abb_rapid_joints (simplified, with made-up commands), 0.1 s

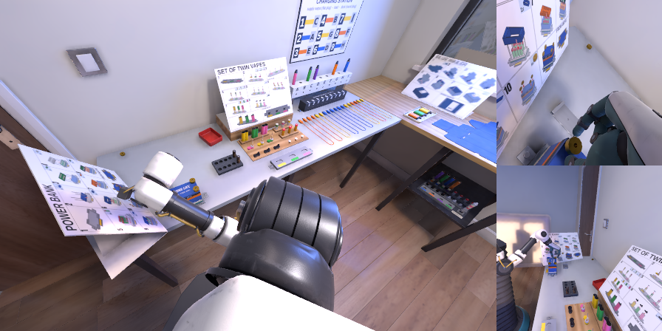R joints 7 13 123 -4 -95 25, 434 -316 102, 0 -1 -100, 91 -41 1, 14, tips 13 26 125, 18 66 125, 7 45 71, -10 42 63, -22 40 57. Torso joints 348. Base. Head -69 47. Camera 37 -78 647, 22 -63 -74, -93 -36 3
MoveAbsJ [7.4,12.5,123.2,-4.0,-94.8,25.0], v10, fine, tool0;
g_MoveTo 14.1;
Set_thumb [12.8,26.2,124.5];
Set_index [17.9,66.0,125.4];
Set_middle [6.6,44.5,70.7];
Set_ring [-10.0,41.6,62.7];
Set_little [-22.0,40.1,56.7];
Set_torso [347.5];
Set_base [0.0,0.0,0.0];
Set_head [-68.8,47.0];

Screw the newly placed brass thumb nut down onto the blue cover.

g_MoveTo 5.6;
Set_thumb [-1.2,33.2,124.5];
Set_index [31.0,59.0,125.4];
Set_middle [6.6,44.5,69.8];
Set_ring [-10.0,41.6,62.8];
Set_little [-21.8,40.1,56.8];
